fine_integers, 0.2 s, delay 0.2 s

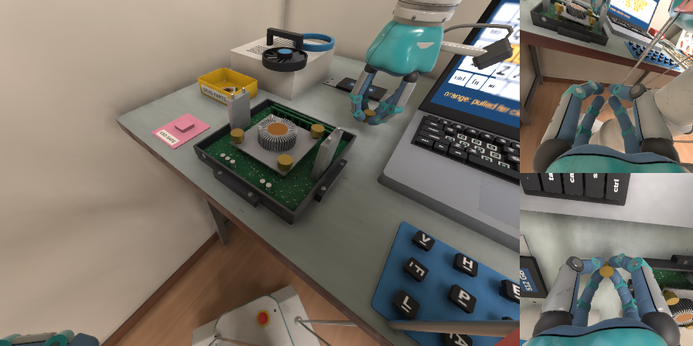R 345 -306 885, 0 1 -100, 18 98 1, 13, tips 0 -13 123, 13 0 123, 0 14 123, -13 0 122. L 169 99 873, 19 -95 -26, -33 -31 89, 13, tips 0 14 123, 13 0 124, 0 -13 124, -13 0 123. Base. Head -21 50. Camera 148 -28 1066, 60 -23 -77, -36 -93 0
34498,-30558,88461,2907,31256,148,1309,0,-1287,12268,1341,0,12276,0,1362,12278,-1318,0,12242,16930,9922,87259,18491,-1853,4112,1345,0,1354,12316,1350,0,12354,0,-1330,12368,-1335,0,12322,0,0,0,-3717,8730

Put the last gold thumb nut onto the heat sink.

36006,-26542,90970,-6380,30694,149,0,0,-174,11649,-253,0,11374,0,-270,11346,177,0,11447,16935,9939,87248,18491,-1852,4110,1320,0,1364,12316,1361,0,12352,0,-1343,12367,-1346,0,12320,0,0,1,-3716,8727
